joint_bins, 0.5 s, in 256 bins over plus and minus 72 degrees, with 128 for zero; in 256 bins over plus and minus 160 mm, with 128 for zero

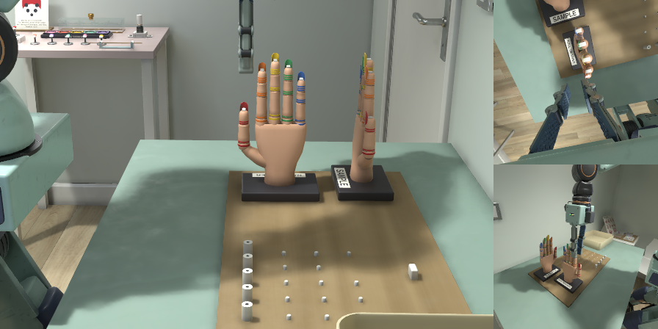R joints -25 24 28 97 -12 62 53, 364 357 252, 0 0 -100, 7 -100 0, 26. Torso joints 354. Base. Camera 456 -952 546, -6 93 -35, 100 7 0

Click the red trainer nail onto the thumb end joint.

115 148 126 90 122 147 132 81 128 128 128 128
